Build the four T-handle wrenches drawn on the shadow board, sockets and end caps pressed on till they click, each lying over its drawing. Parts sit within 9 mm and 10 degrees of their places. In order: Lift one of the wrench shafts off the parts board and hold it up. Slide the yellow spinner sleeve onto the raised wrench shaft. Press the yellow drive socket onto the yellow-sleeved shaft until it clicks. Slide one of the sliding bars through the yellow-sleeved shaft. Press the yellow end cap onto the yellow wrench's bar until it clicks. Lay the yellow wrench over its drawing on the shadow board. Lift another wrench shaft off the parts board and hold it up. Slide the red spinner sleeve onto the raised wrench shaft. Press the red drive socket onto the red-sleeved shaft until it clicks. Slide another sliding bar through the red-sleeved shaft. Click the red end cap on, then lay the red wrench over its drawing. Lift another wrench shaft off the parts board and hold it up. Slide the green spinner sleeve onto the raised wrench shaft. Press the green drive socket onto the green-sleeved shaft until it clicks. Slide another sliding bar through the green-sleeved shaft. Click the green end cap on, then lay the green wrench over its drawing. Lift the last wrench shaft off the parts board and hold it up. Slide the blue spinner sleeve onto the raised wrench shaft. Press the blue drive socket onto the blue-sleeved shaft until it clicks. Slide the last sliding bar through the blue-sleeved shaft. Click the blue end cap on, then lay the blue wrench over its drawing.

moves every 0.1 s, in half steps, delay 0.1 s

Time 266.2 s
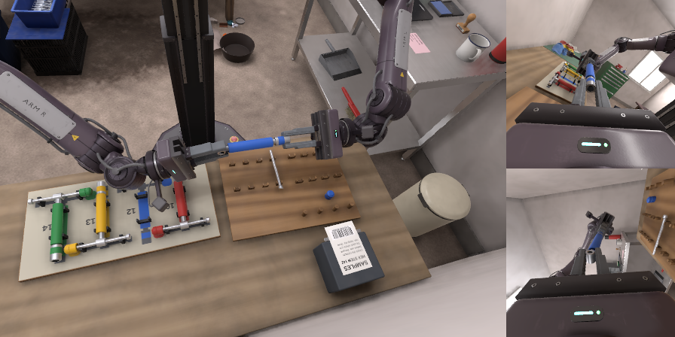C561 R502627329595479524520598505017e388584346 L533628337403497476481450585016e594580422

hold
hold
hold
L513500505
L542502512500500498500
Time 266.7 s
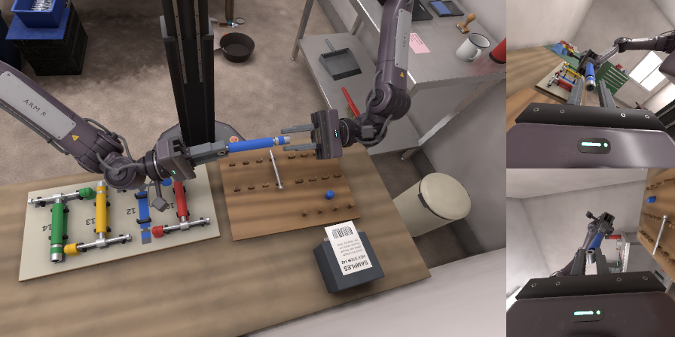C561 R502627329595479524520598505017e388584346 L533628337403497476481450585028e594580422

L556506516504496493500
L547512511512490486500
R500496502499500506500 L521524505522484477494
R501498502495500519500 L499534498533478467500
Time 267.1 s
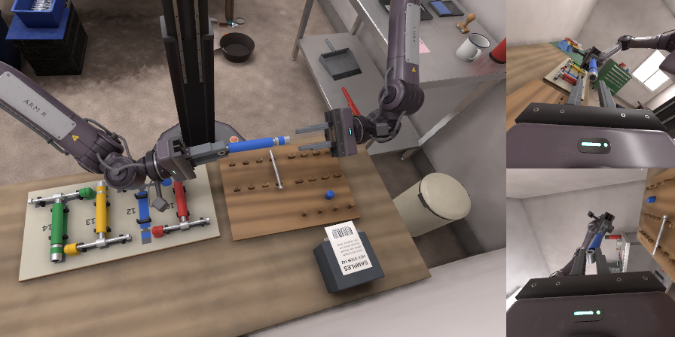C561 R502627329595479524520598505017e388584346 L543630339404504473475448582028e597576425

R502498500491500535500 L487542495539472458500
R501500502487500554500e472400471 L485544492542470453500
R500502502484500566500 L487544493542470453500
R497502503483498570500 L489546495544470453500
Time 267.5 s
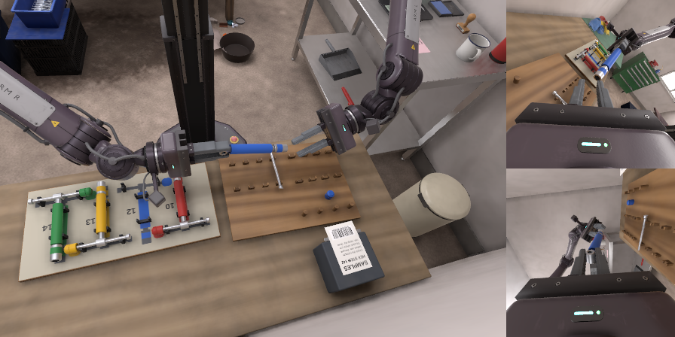C561 R503627329597508524492600498017e383568340 L542639338417540461444440557022e599571434

R498502501482498572500 L490546498545468451500
R494500501482500574500 L492546500545468451500
R492498500482500572500e577398471 L493542502542470453500
R490494498483500570500 L495540503543470451500
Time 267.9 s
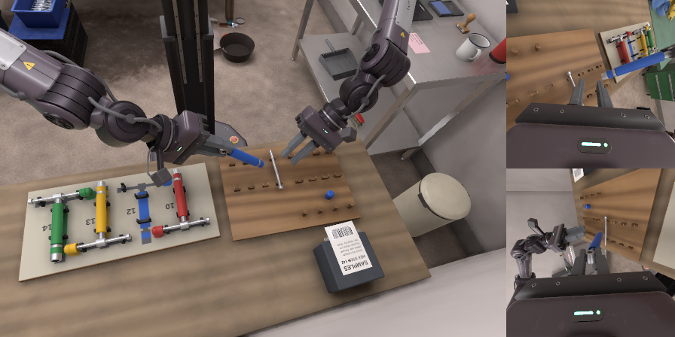C561 R502629329576562519439578485017e387544335 L540650337448578466415452521022e598573429

R490494498484500564500 L495538503542470453500e459546391
R492494498487500554500 L493534504540472456500e451530379
R494492499490502541500 L493528504534476461500e450510383
R496492501493502527500 L495526505528482470500e456498403
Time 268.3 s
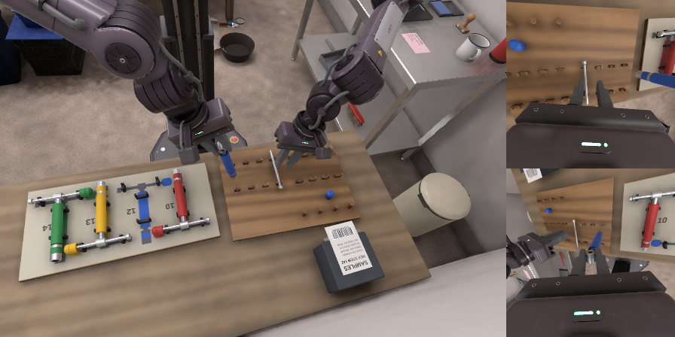C561 R500628328536593509410537477017e410525331 L539658337484598486402482489022e590582408

R495494503496500516500 L497526505519488480500e467496434
L497526503e481496467
R499498504 L497520503e493498488
L499508504
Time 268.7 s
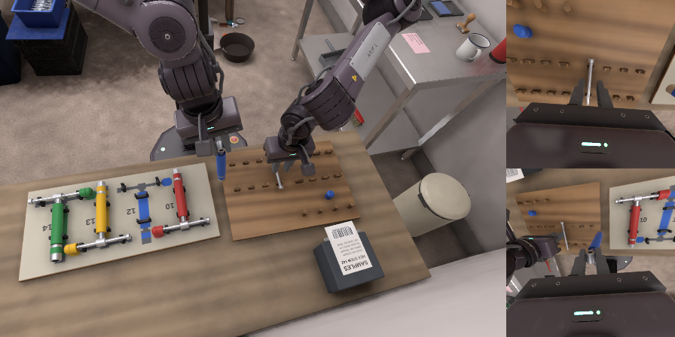C561 R499627328523597505406523477017e419521332 L538663338500600500402500479022e583581393

hold
hold
hold
hold
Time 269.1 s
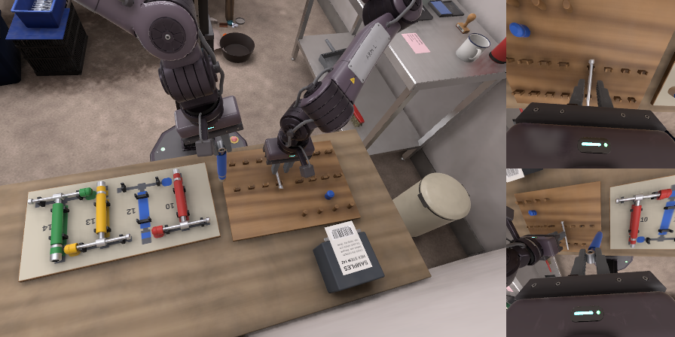C561 R500628328523597505406524477017e419521332 L538665338500600500402500479022e583581393

hold
R495498503
R495500503
hold
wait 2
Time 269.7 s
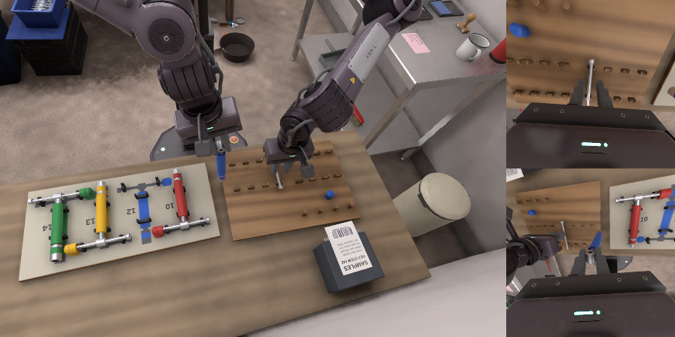C561 R499628328523597505406524477017e419521332 L538665338500600500402500479022e583581394

L500516502500498498500e496498491
L500532502e493496486
L500536500e492502490
L500532500
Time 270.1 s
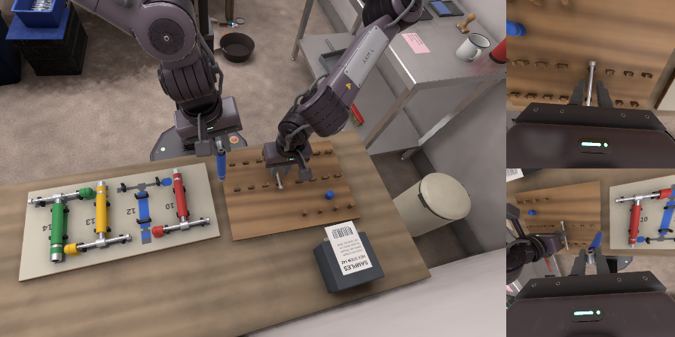C561 R499628328523597505406524477017e419521332 L538669338501600500402501478022e583581392

L497524503
L498514501498500500478
L498508501
L500504502500500500500
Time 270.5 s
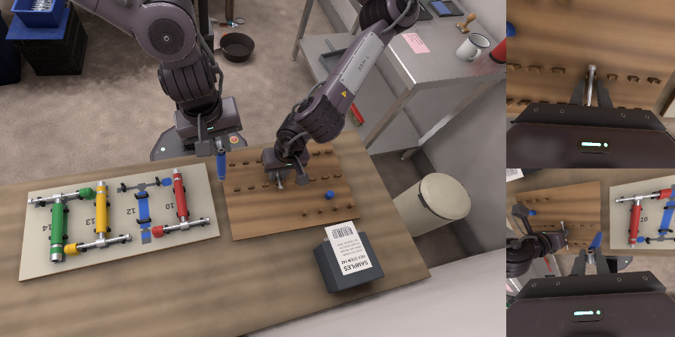C561 R499628328523597505406524477017e419521332 L538675338501600500402501478022e582582392

L500502502
hold
hold
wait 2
L496476501
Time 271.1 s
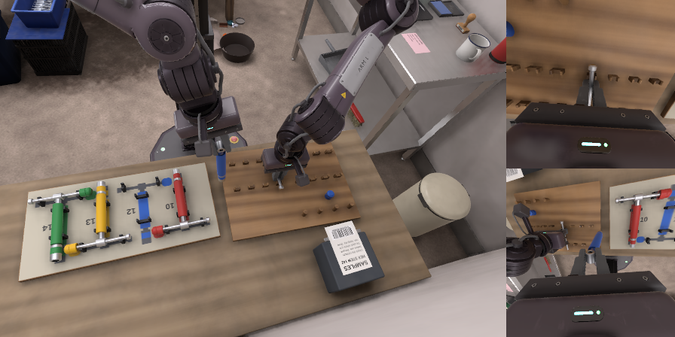C561 R499628328523597505406524477017e419521332 L539676338501600500402500478007e582582392

L494454499499500506500
L485446484495500521500
L474448471491500537500
L466450461488498549500
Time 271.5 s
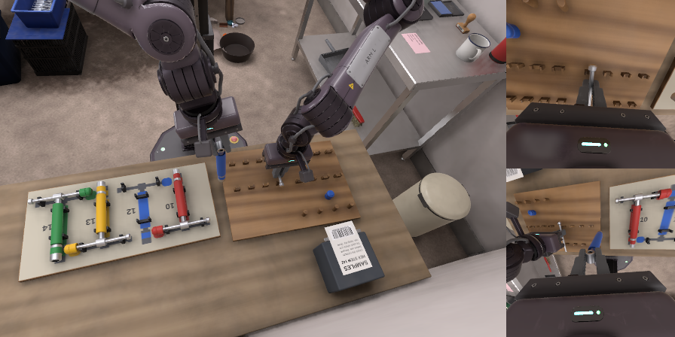C561 R499628328523597505406524477017e419521332 L537668336493600498403493478007e584580394

L462448454488500559500
L460446451485500560500
L461442449485498560500
L460442451485498560500e497508503
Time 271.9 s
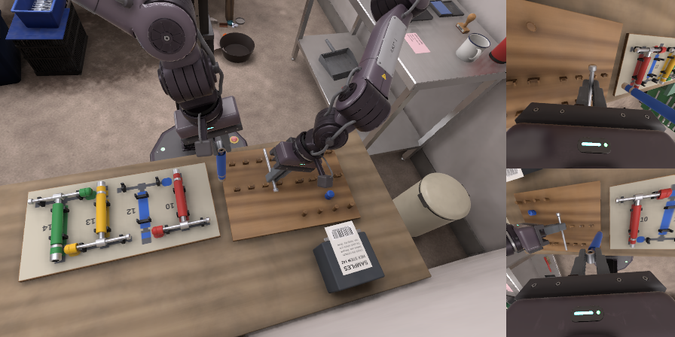C561 R500628328523597505406524477017e418521332 L529657326454588489414453480007e588579401

L462440454485500560500
L464438452485500560500
L464438452485498560500
L466438455485498560500
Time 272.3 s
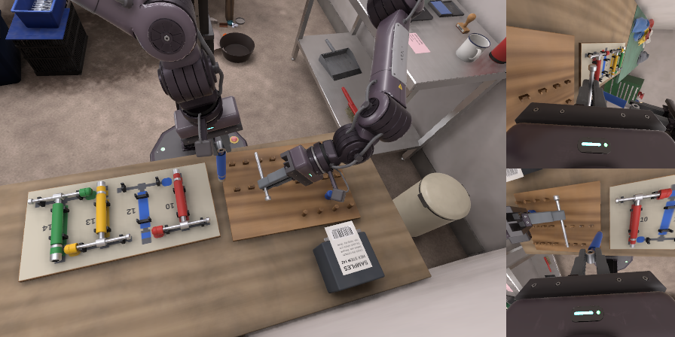C561 R499628328523597505406524477017e418521332 L523646316423561482440421486007e587582400

L467438457486498558500
L468442463487500552500
L466450471489500545500
L452462484493500527500
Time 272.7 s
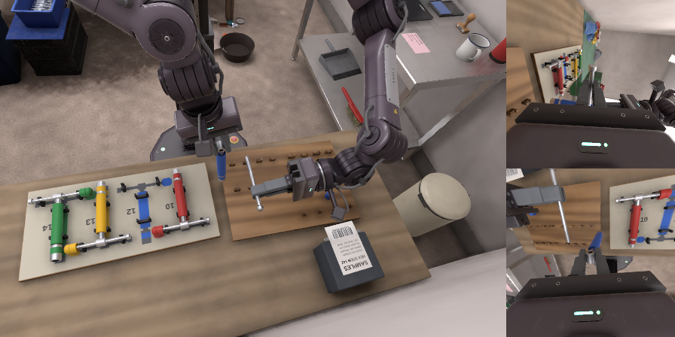C561 R499628328523597505406524477017e418521332 L515631305404515476485401497007e579588394

L441474498497500512500
L448484504
L466492506500498502500
L483496504
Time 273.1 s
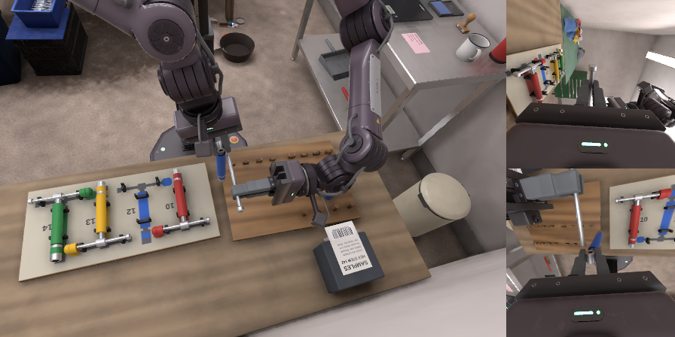C561 R499628328523597505406524477017e418521332 L506626302403501476499400500007e573592392

hold
hold
hold
L494496509498504500500
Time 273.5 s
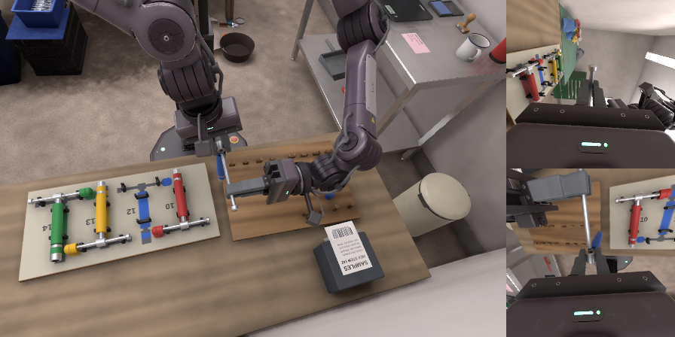C561 R499628328523597505406524477017e418521332 L503625302403500475500400500007e573593393

L493494513498506500500
L492496515
L494496515
L495498513
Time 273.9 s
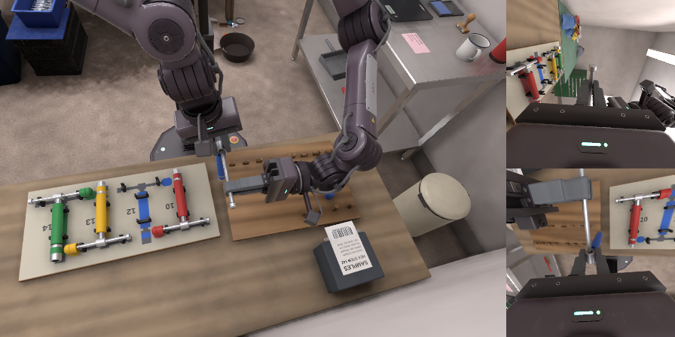C561 R499628328523597505406524477017e418521332 L502625303403501478499400501007e573593393

R498496501500500500500 L495500513
hold
hold
hold
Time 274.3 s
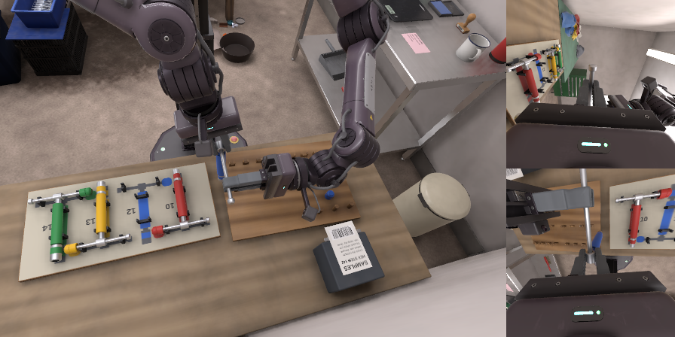C561 R499628328523597506406524477017e419521332 L501625306403500478500400500007e574594395

L494498523
L490498543
L487498552
L487496554e515506539
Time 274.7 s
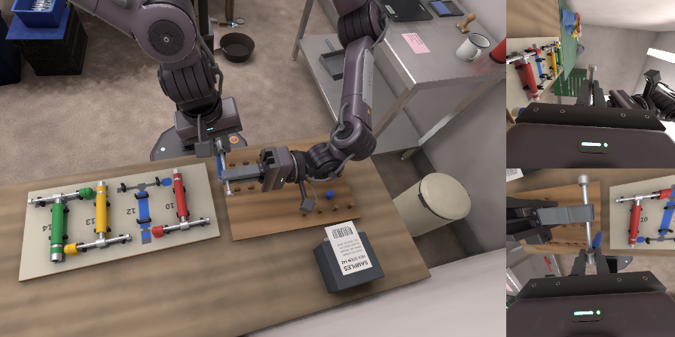C561 R499628328523597506406524477017e419521332 L500625311403501477499400500007e575596400

L486498548
L489500538
L491500527
R498500500500500500510 L494498517
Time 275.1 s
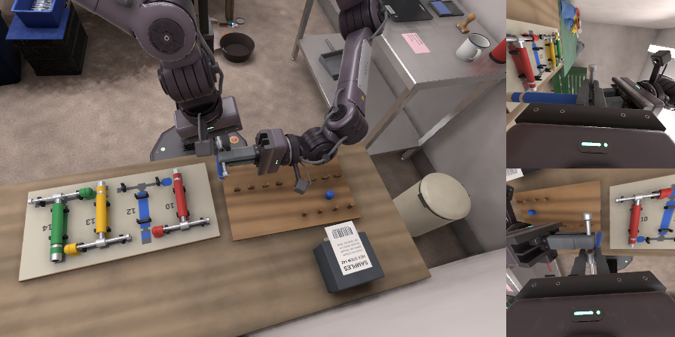C561 R499628328523597505406524477017e419521332 L498625321403500478499400500007e578598409

R498498501500500500509 L496498509
hold
hold
hold
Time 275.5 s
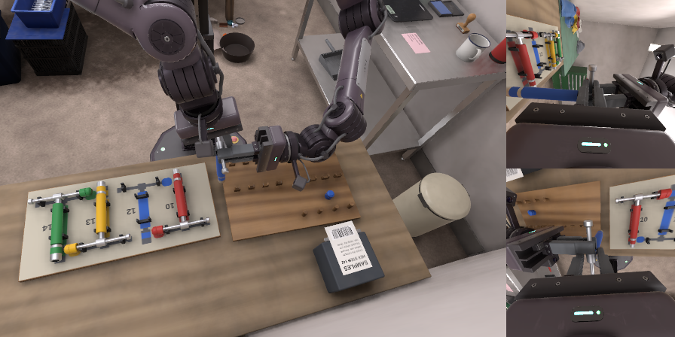C561 R499628328523597505406523477026e419521332 L497625322403501478499400501007e578598411

hold
R497500503
R495498513
R492498525
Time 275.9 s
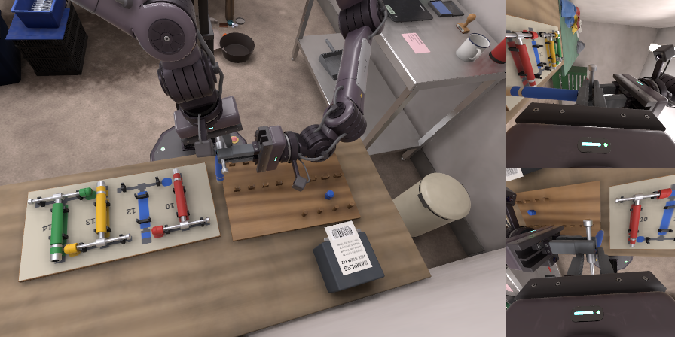C561 R499628328523597506406523477026e419521332 L497625322403501478499400501007e578598411

R492496525
R494496523
R496498517
R495498513
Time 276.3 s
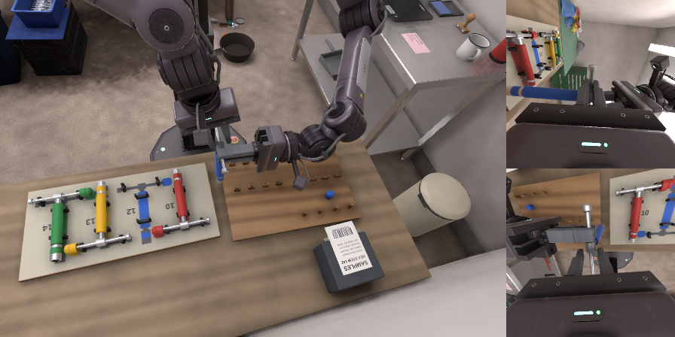C561 R498627333523597505406523477026e417521332 L497625322403501478499400501007e578598411

hold
hold
R497500503500500500474
hold
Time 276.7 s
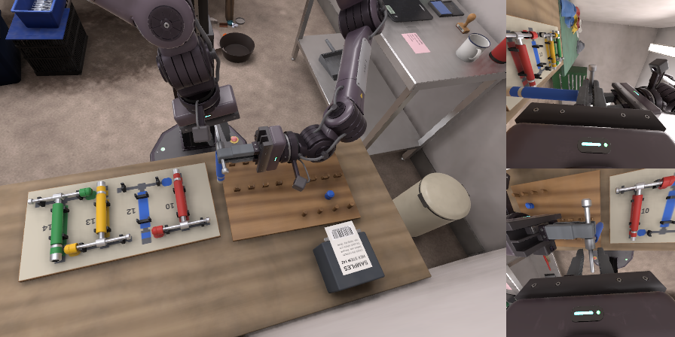C561 R498627334523597505406523477026e417521332 L497625322403501478499400501007e578598411

hold
hold
R498498501
hold
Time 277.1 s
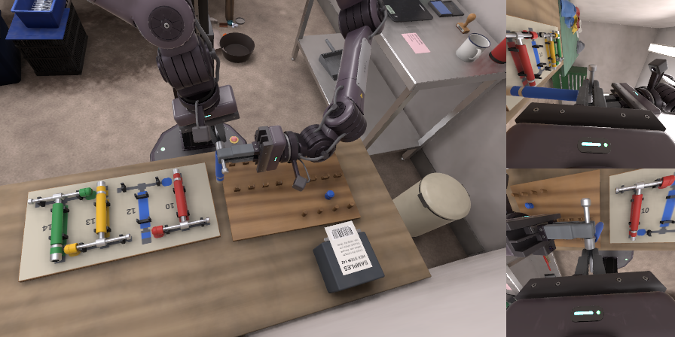C561 R498628334523597505406523477007e417521332 L497625322403501477499400501007e578598411

hold
L497498503
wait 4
R498496501
hold
hold
L497498503500502500512
hold
hold
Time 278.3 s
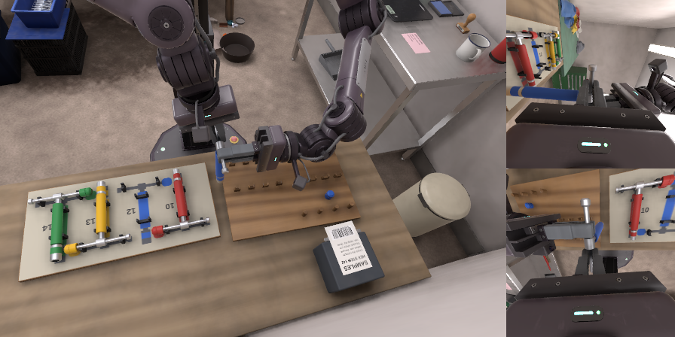C561 R498627334523597506406523477007e417521332 L497625322403500478499400501007e578598411

hold
L503498503
L525498508
L549502512501500496500
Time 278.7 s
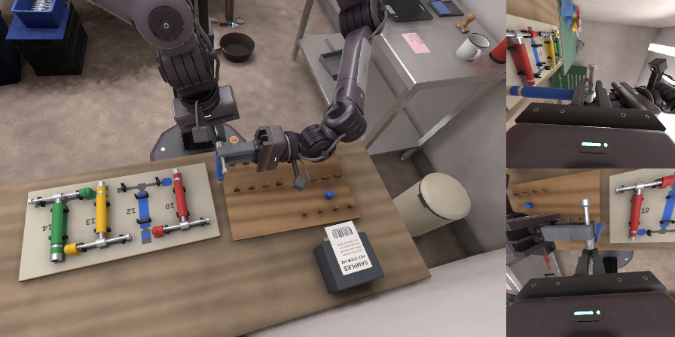C561 R498627334523597506406523477007e417521332 L497625322402500478500400501019e578598411

R500496502 L569514513504500484500
L582524512507500471515
L583536508511500455500
R498498501500502500500 L578544502511500445500
